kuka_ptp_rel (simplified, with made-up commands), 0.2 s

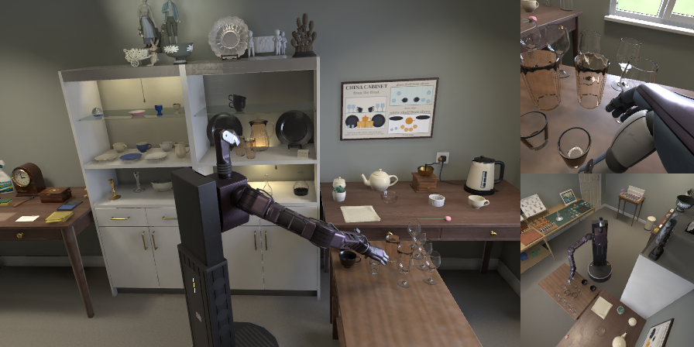R joints 51 62 -80 71 28 -28 115, 576 -425 790, 43 31 -85, 59 -81 0, 72, tips 13 -3 105, 17 82 105, 4 82 105, -11 83 103, -23 80 90. Torso joints 658. Base. Camera -714 -1270 1790, 57 75 -35, 78 -62 -6

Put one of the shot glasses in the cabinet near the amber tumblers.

PTP_REL {A1 -2.18, A2 -4.48, A3 1.63, A4 -6.37, A5 -2.61, A6 3.63, A7 1.70}
GRIP(72.8)
